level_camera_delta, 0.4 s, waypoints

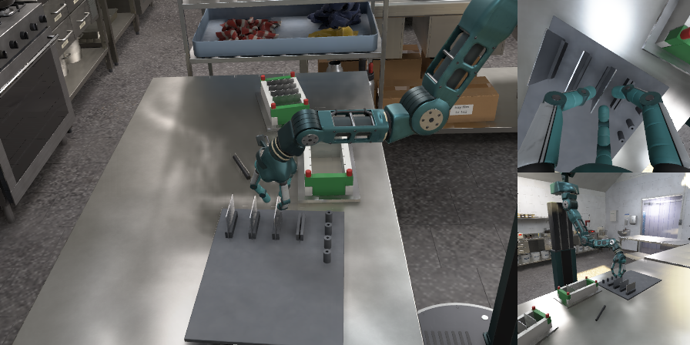R -10 845 1153, -3 98 18, 99 5 -13, 29, tips 0 -23 153, 20 11 152, -20 12 152. Base. Camera 953, -4 55 83, 100 6 0

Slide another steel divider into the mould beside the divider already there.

R502530501500500500501t500500500i500500500m500500500 B500500500
